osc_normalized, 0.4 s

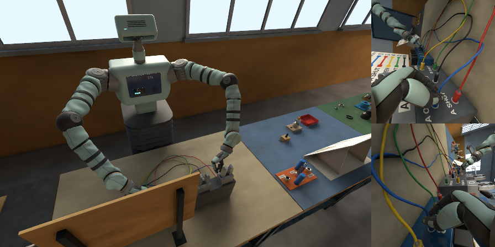R 558 -138 54, 54 3 -84, -1 100 3, 0, tips 16 32 104, 15 45 105, 5 37 53. L 556 256 105, 54 -2 -84, 0 100 -3, 0, tips 17 -32 104, 15 -46 106, 6 -37 55. Base. Camera 958 -119 863, -71 30 -64, 37 93 3

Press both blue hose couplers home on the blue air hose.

[-0.039, 0.001, -0.011, 0.000, 0.000, 0.000, 1.00, -0.001, -0.045, 0.006, -0.001, 0.038, 0.007, 0.000, 0.000, 0.020, -0.037, -0.004, -0.004, 0.000, 0.000, 0.000, 0.99, -0.008, 0.070, 0.017, -0.010, -0.078, 0.018, 0.000, 0.000, 0.019, 0.002, 0.000, 0.000]
